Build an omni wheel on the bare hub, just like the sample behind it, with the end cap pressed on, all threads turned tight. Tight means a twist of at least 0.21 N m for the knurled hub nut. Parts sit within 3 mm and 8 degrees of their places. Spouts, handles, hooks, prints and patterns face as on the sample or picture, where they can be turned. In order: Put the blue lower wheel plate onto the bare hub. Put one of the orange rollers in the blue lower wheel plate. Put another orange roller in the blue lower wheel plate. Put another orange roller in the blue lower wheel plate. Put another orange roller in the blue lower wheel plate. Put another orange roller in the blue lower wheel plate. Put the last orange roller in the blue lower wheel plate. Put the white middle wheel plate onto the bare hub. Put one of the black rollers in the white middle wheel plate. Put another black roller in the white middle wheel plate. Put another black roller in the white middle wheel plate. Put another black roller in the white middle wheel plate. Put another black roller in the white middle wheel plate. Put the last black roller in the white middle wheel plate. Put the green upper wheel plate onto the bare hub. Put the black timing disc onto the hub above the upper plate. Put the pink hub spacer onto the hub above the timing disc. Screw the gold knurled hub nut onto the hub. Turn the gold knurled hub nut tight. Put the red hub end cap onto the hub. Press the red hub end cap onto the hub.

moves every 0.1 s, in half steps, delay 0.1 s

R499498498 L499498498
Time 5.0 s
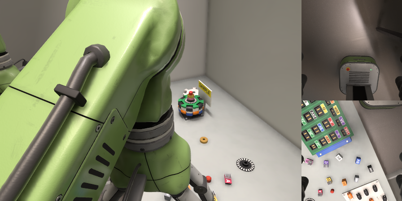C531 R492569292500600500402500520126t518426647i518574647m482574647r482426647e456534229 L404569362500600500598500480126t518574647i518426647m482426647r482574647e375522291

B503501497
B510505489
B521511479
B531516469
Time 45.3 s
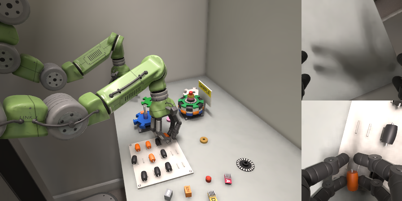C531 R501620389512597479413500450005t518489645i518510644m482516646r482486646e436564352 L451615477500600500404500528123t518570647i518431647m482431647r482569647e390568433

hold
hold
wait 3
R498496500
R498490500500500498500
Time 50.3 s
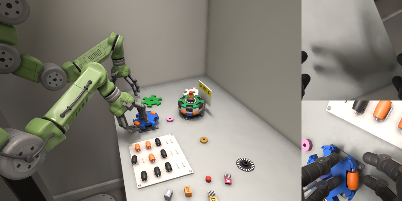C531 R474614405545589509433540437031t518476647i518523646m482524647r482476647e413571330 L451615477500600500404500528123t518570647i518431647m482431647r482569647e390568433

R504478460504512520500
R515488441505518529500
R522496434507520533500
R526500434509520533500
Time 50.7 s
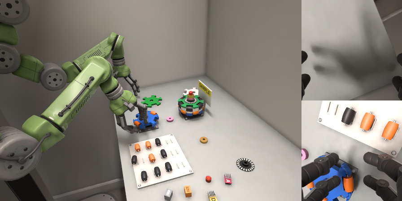C531 R475610395530595509421530446033t518475647i518524647m482525647r482475647e411569329 L451615477500600500404500528123t518570647i518431647m482431647r482569647e390568433

R526504434509520531500
R526506434511520531500
R528510434513520531500
R528514436514520527500
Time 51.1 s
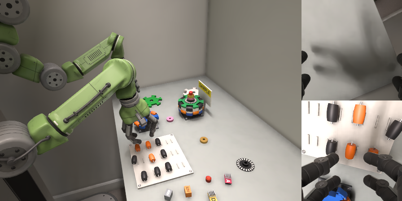C531 R480611381507599515409513461033t518475647i518524647m482525647r482475647e413567332 L451615477500600500404500528123t518570647i518431647m482431647r482569647e390568433

R521518450512518523500
R513518465509512517500
R506512482503506508500
hold
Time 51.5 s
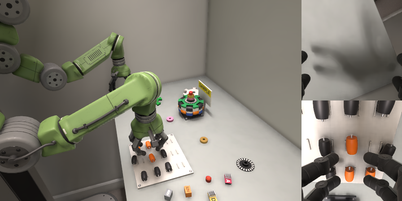C531 R484615371494597523404500472033t518475647i518524647m482525647r482475647e416568334 L451615477500600500404500528123t518570647i518431647m482431647r482569647e390568433

hold
hold
hold
R498514498t500503500i500497500m500497500r500504500
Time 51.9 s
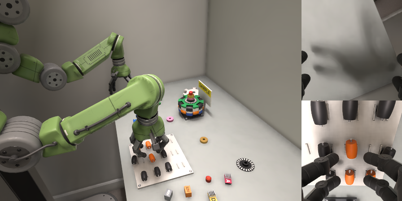C531 R484615371494597523404500472033t518475647i518524647m482525647r482475647e416568334 L451615477500600500404500528123t518570647i518431647m482431647r482569647e390568433

R498526498500498500500t500508500i500492500m500491500r500509500
R498522498t500512500i500488500m500488500r500513500
R498512500t500502499i500497499m500497499r500503499
R498504500t500505498i500492497m500492497r500508497
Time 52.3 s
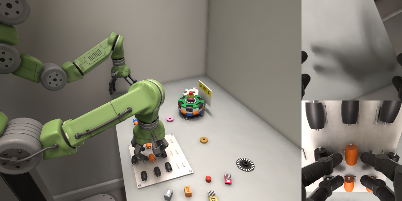C531 R484619371493597523404500472020t518482647i518518647m482518647r482482647e416569333 L451615477500600500404500528123t518570647i518431647m482431647r482569647e390568433

Rt500500501i500499500m500496500r500504500
Rt500504500i500496499m500496499r500505499
Rt500505499i500494499m500496499r500505499
Ri500493498
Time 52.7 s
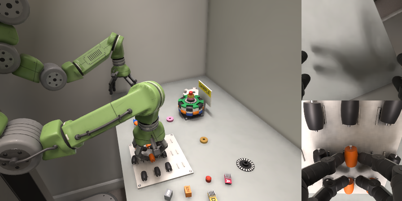C531 R484620371493597523404500472015t518484647i518515646m482512646r482489646e416569333 L451615477500600500404500528123t518570647i518431647m482431647r482569647e390568433

Rt500505498i500492498m500496499r500504499
hold
hold
R498496498i500493498
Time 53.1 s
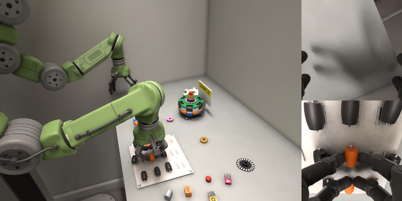C531 R484620371493597523404500472014t518485646i518515646m482508644r482493645e416569333 L451615477500600500404500528123t518570647i518431647m482431647r482569647e390568433

R498490500
R493476509502504496500
R486462525503508492500
R469456555503518486500
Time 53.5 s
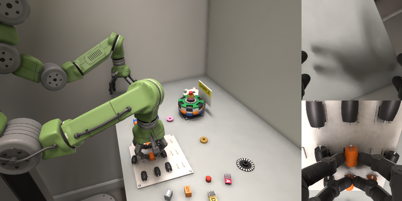C531 R484617372495597524404501473014t518485646i518515647m482508644r482493645e415569333 L451615477500600500404500528123t518570647i518431647m482431647r482569647e390568433

R456454588504528480500
R448458606504532478500
R445462614504534476500
R449472618502534476500e522502506
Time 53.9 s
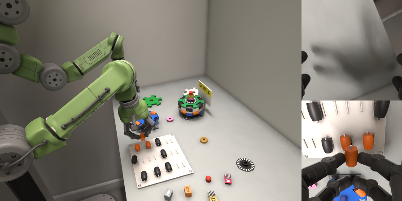C531 R476608389513596524402515491014t518485646i518515647m482508644r482493645e410570330 L451615477500600500404500528123t518570647i518431647m482431647r482569647e390568433

R455484620500534476500
R467504618500534476500
R480524609500530478500
R495536572499522484500
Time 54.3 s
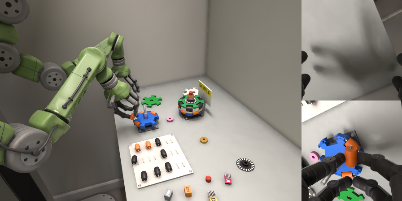C531 R467606418539591516408536518014t518485646i518515647m482508644r482493645e417572341 L451615477500600500404500528123t518570647i518431647m482431647r482569647e390568433

R509536531499512492500
R510522505
R504506496
R500502496502500500500
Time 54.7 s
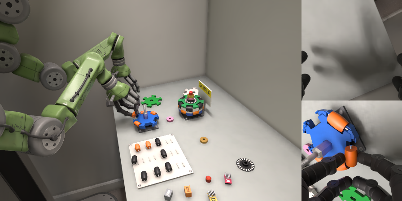C531 R468611425545589512412541525014t518485646i518515647m482508644r482493645e418573345 L451615477500600500404500528123t518570647i518431647m482431647r482569647e390568433

hold
hold
R500502498
R502508498
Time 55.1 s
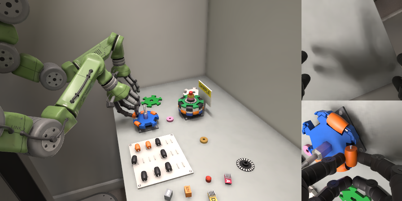C531 R469612425545589512412541526014t518485646i518515647m482508644r482493645e418573345 L451615477500600500404500528123t518570647i518431647m482431647r482569647e390568433

R502510498
R500510498
hold
hold
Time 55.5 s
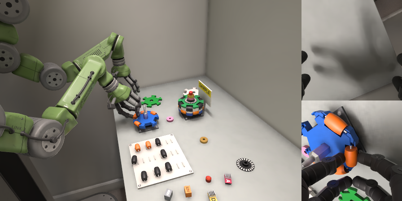C531 R469614425545589512412541525014t518485646i518515647m482508644r482493645e418574345 L451615477500600500404500528123t518570647i518431647m482431647r482569647e390568433

hold
R498500498t500502499i500496499
R498502498t500499500i500499500
Ri500501500m500501500r500499500
Rt500499500i500502500m500502500r500498500
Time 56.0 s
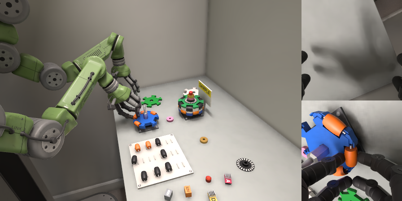C531 R469615425545589512412541526016t518484647i518515647m482508644r482493645e418574345 L451615477500600500404500528123t518570647i518431647m482431647r482569647e390568433

R498496498t500498500i500503500m500503500r500497500
R494492495t500497500i500503500m500504500r500496500
R481484490502494504500t500492500i500508500m500512501r500487501
R468478477503488508500t500494500m500512502r500487502
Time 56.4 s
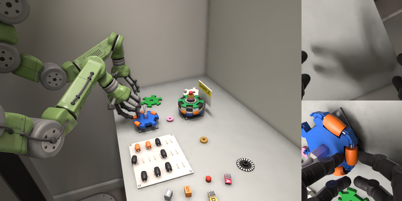C531 R468614424544589513412540525021t518481647i518518647m482511644r482490645e417573343 L451615477500600500404500528123t518570647i518431647m482431647r482569647e390568433

R467480441503478516500m500511502r500488502
R472488405502468524500
R490496385501464530500
R511504380501462530500m500502500
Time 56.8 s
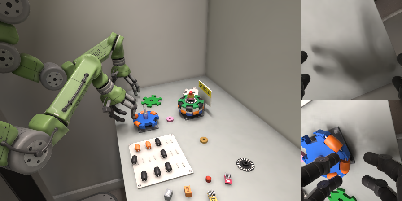C531 R461610410528594522404527508033t518476647i518525647m482523646r482477647e411572327 L451615477500600499404500528123t518570647i518431647m482431647r482569647e390568433

R528512388499462530500r500499500
R541518403495464528500
R544520436496472522500
R539518465497482514500
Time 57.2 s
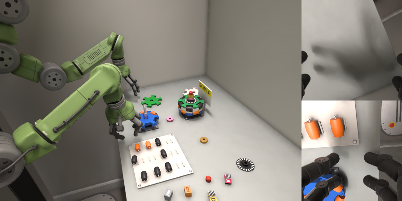C531 R467613387500597525402505481033t518476647i518525647m482524646r482476647e407569328 L451615477500600500404500528123t518570647i518431647m482431647r482569647e390568433

R523510486495490506500
R509504495
hold
R498498498500502500500
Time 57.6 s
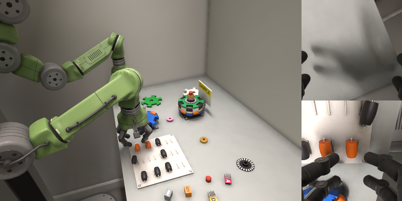C531 R472615385494597523403500474033t518476647i518525647m482524646r482476647e410569331 L451615477500600500404500528123t518570647i518431647m482431647r482569647e390568433

hold
R498502500t500503500i500497500m500498500r500503500
R500514498500502500500t500508500i500491500m500492500r500509500
R500524498t500512500i500487500m500489500r500512500
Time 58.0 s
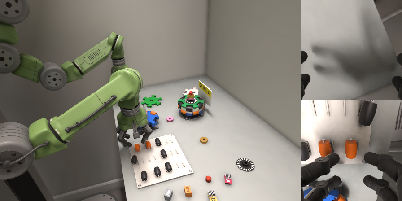C531 R471616385494597523403500475030t518477647i518524647m482524646r482477647e410569331 L451615477500600500404500528123t518570647i518431647m482431647r482569647e390568433

R498522498500502500500t500505500i500492500m500489500r500507500
R498512500t500505500i500494500m500495500r500506500
Rt500501500m500499500r500502500
R498504498t500505498i500493497m500497498r500506497
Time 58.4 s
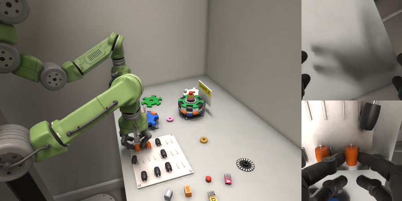C531 R472619385494597523403500476014t518485647i518515647m482513646r482486647e410570331 L451615477500600500404500528123t518570647i518431647m482431647r482569647e390568433

Rt500506498i500491497m500495498r500506497
Ri500492497m500496498
Rt500505498
hold
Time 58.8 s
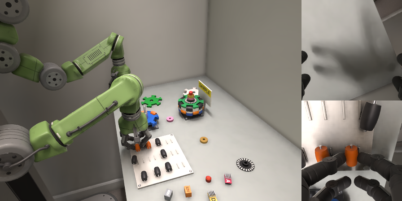C531 R472620385495597523403500476013t518486647i518515647m482510645r482492644e410570330 L451615477500600500404500528123t518570647i518431647m482431647r482569647e390568433

hold
R498498498
R498492500
R502474504500506504500
R511454511499512508500
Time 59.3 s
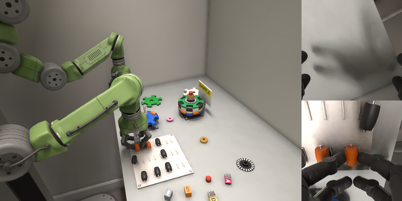C531 R472619385494597523403500476013t518486646i518515647m482509644r482493644e410570331 L451615477500600500404500528123t518570647i518431647m482431647r482569647e390568433

R535446535498522518500
R558446564497532528500
R573456581497538530500
R576474587499540530500
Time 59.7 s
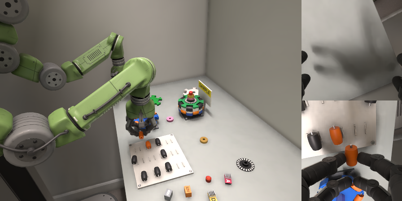C531 R481607395484596524401484496013t518486646i518515647m482509644r482493644e431565343 L451615477500600500404500528123t518570647i518431647m482431647r482569647e390568433

R568496589503538530500
R556512585506536527500
R528528563506528519500
R503534534505516511500
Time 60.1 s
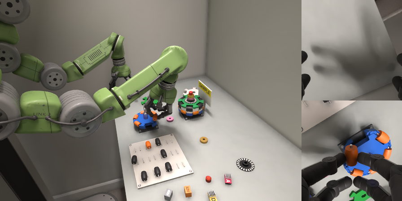C531 R495607414470590531410463522013t518486646i518515647m482509644r482493644e449563355 L451615477500600500404500528123t518570647i518431647m482431647r482569647e390568433

R493524513504508504500
hold
hold
hold
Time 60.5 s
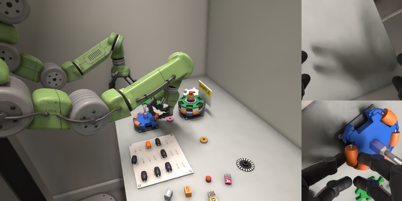C531 R494611417469589534413459526013t518486646i518515647m482509644r482493644e449564355 L451615477500600500404500528123t518570647i518431647m482431647r482569647e390568433

hold
hold
R498504500
R496508500
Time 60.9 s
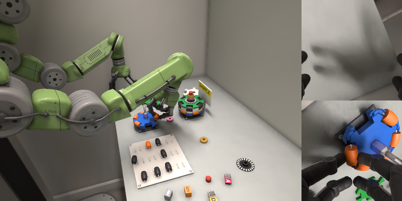C531 R494612417469589534413459526013t518486646i518515647m482509644r482493644e449564355 L451615477500600500404500528123t518570647i518431647m482431647r482569647e390568433

R496510500
R498510498
hold
hold
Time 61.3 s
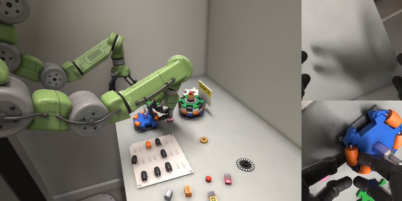C531 R494614417469589534412459526013t518486646i518515647m482509644r482493644e448565355 L451615477500600500404500528123t518570647i518431647m482431647r482569647e390568433

R498500500
hold
Rt500504499i500494498
Rt500501499i500498499
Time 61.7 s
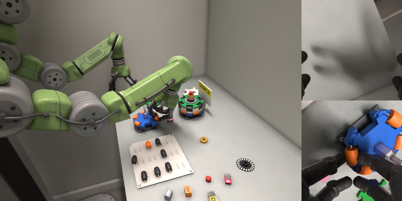C531 R494614417469589534412459526013t518486646i518515647m482509644r482493644e448565355 L451615477500600500404500528123t518570647i518431647m482431647r482569647e390568433

R498500498t500499500i500501500m500501500r500499500
Rt500499500m500502500r500498500
Rt500498500i500502500m500503500r500497500
R500498498t500498500i500503500m500503500r500497500
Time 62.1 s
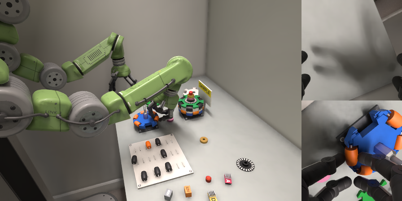C531 R494614417469589534412459526016t518484647i518516647m482511644r482491644e448565355 L451615477500600500404500528123t518570647i518431647m482431647r482569647e390568433

R501494494t500494500i500506500m500507501r500492501
R499482484498494496500t500493500i500508500m500510502r500488502
R497472472499488490500t500494500m500510502r500488502
R486476453498478482500
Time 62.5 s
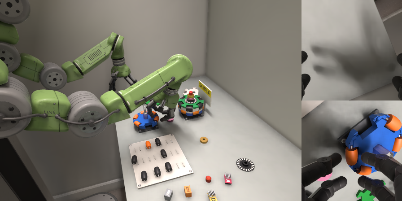C531 R494611414471590532410463523030t518477647i518523647m482520646r482481646e447565353 L451615477500600500404500528123t518570647i518431647m482431647r482569647e390568433

R472488435494468475500m500505501r500495501
R464498428496464474500
R460504428499464472500
R460512428499464472500
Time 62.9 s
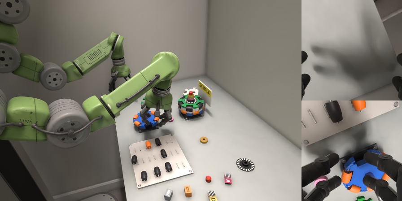C531 R488610399483595525402482500033t518476647i518525647m482524647r482476646e434567345 L451615477500600499404500528123t518570647i518431647m482431647r482569647e390568433

R462518430500464474500
R471520447502470478500
R479520466501478484500e452504472
R488514483501488492500
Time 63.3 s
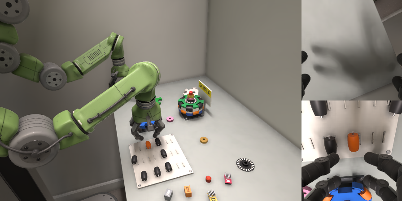C531 R482614388493597524402498479033t518476647i518525647m482524647r482476646e422569337 L451615477500600500404500528123t518570647i518431647m482431647r482569647e390568433

R497504494
hold
hold
R498514498t500503500i500496500m500497500r500503500
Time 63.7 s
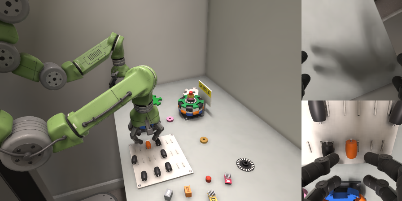C531 R481615387494597523403500476033t518476647i518525647m482524647r482476646e419569336 L451615477500600500404500528123t518570647i518431647m482431647r482569647e390567433

R498528498t500509500i500491500m500491500r500508500
R500524498t500512500i500487500m500488500r500512500
R500512500t500503499i500495498m500495499r500504499
Rt500505498i500491497m500492497r500508497
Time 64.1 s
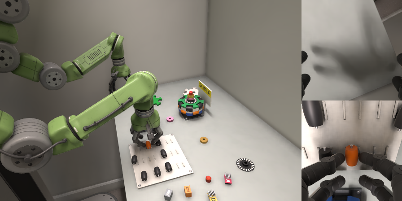C531 R482620387494597523403500476015t518485647i518516647m482515647r482485647e419571335 L451615477500600500404500528123t518570647i518431647m482431647r482569647e390567433

Rt500504498r500506498
Rt500506499m500494499r500506499
hold
Ri500493498m500498500
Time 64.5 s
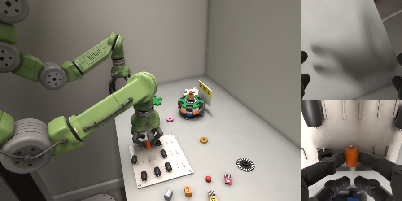C531 R482620387494597523403500476014t518485646i518515646m482509645r482491645e418571335 L451615477500600500404500528123t518570647i518431647m482431647r482569647e390567433

hold
hold
R498496498
R498492498
R498484500500492496500
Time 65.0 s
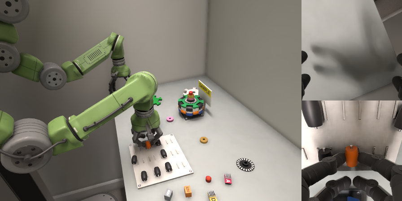C531 R481619387494597523403500476014t518486647i518515646m482509644r482491645e418571335 L451615477500600500404500528123t518570647i518431647m482431647r482569647e390567433

R498476502503482494500
R497476508503468492500
R499480512505454488500
R499484514507448489500
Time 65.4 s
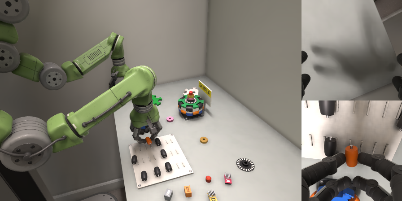C531 R481615388495597524409505459014t518486647i518515646m482509644r482491645e419569336 L451615477500600500404500528123t518570647i518431647m482431647r482569647e390567433

R499484516507448489500
R498486518509448489500
R498488518511446491500
R499490516511448491500
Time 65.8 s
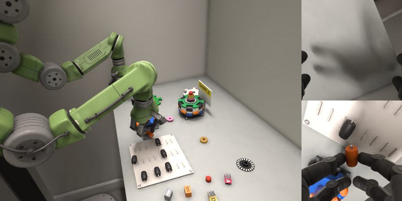C531 R481612392492596527433516427014t518486647i518515646m482509644r482491645e420568337 L451615477500600500404500528123t518570647i518431647m482431647r482569647e390567433

R498490518513448491500
R498490518513448493500
R498490518514448495500
R498492520514448495500
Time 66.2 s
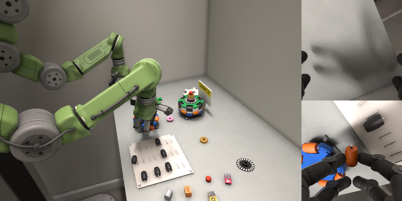C531 R481610397485593533472528408014t518486647i518515646m482509644r482491645e425566339 L451615477500600500404500528123t518570647i518431647m482431647r482569647e390567433

R498494520514446497500
R496498520514446499500
R496502520514450499500
R495508516512460501500
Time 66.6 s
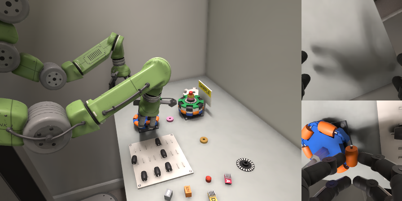C531 R480609402472590534510537408014t518486647i518515646m482509644r482491645e431563343 L451615477500600500404500528123t518570647i518431647m482431647r482569647e390567433

R493514509508474501500
R494510503504488500500
hold
hold
